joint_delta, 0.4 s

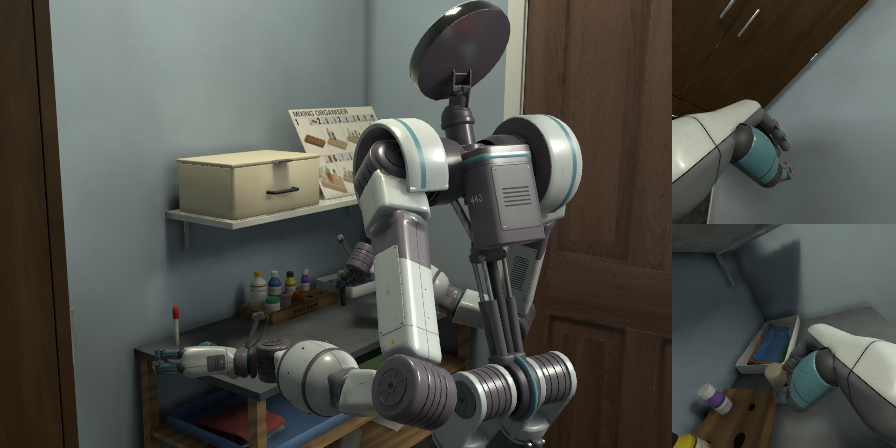R joints 36 13 -37 105 -32 -83 124, 755 -82 77, 73 22 -65, 30 -95 1, 5, tips 22 37 153, 25 71 155, 8 54 91. L joints -27 15 22 126 -62 -52 172, 332 614 98, 91 38 -18, 37 -93 -9, 22, tips 21 -37 154, 30 -80 155, 6 -79 155. Torso joints 511. Base. Camera -1296 1068 718, 86 -47 -19, -48 -88 0

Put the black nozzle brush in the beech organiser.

R504498504510503491489495t501511497i501491497m501500494 L500500500500500500500501t500500500i500500500m500501500 B500500500
